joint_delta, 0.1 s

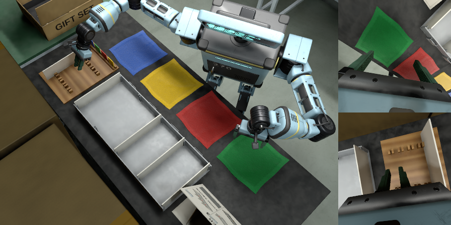R joints 88 111 -74 88 98 -54 4, 334 -762 131, 42 -21 -88, -45 -89 0, 23. L joints 108 35 -61 107 91 -115 70, 469 171 207, 0 0 -100, 0 -100 0, 110. Torso joints 423. Base. Camera 1140 69 1479, -46 -18 -87, -36 93 0

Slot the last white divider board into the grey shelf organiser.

R512487482401555491393500 B500500500
